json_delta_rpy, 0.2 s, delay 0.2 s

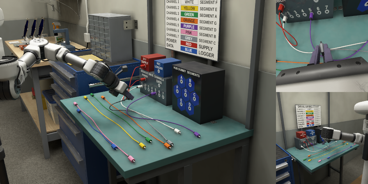R 751 196 77, 61 36 -70, 50 -87 -1, 14. Base. Camera 569 -1188 563, 15 94 -32, 98 -17 -4

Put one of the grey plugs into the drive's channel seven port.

{"arm": {"position": {"x": 41.1, "y": 10.8, "z": -8.1}, "rotation": {"roll": 0.2, "pitch": -0.2, "yaw": -3.0}, "grip": 0.00}}
